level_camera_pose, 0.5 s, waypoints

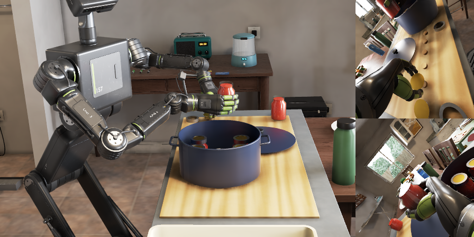R 163 608 1982, 70 9 71, 72 0 -70, 50, tips 15 11 124, 20 76 125, 4 76 125, -13 78 121, -28 80 109. L 98 768 2263, 1 100 -1, -39 2 92, 47, tips 15 -15 124, 24 -77 126, 6 -77 125, -10 -40 65, -21 -39 58. Base. Camera 1634, -2 33 94, 100 5 0
R541652746570509571572500430050t500500500i500500500m500500500r500500500l500500500 L525692816501600499461502592047t500500500i500500500m500500500r500500500l500500500 B500500500

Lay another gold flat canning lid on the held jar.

R541652746570510571571500430035t501533494i500484497m500490498r501496499l501497500 L525661814501600499472501596045t500498500
